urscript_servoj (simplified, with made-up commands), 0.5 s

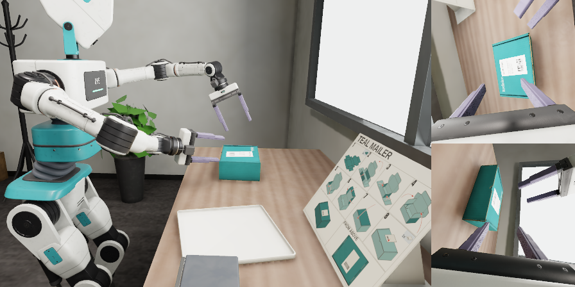R joints 72 26 -106 105 -23 -56 21, 584 40 917, 87 46 -18, 21 -2 98, 80. L joints 100 36 -96 73 89 -67 -59, 672 211 986, 42 -14 -90, -90 8 -44, 100. Torso joints 336. Base. Camera 565 -1129 1249, 1 97 -26, 100 0 1
right: servoj([1.2484, 0.4514, -1.8553, 1.8403, -0.4009, -0.9855, 0.3709])
right: rq_move(95)
left: servoj([1.7376, 0.6313, -1.6671, 1.2668, 1.5477, -1.1752, -1.0222])
left: rq_move(56)
set_torso([0.336])
set_base([0.000, 0.000, 0.0000])

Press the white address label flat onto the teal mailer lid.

right: servoj([1.3169, 0.5487, -1.8642, 2.0700, -0.3327, -1.0928, 0.3093])
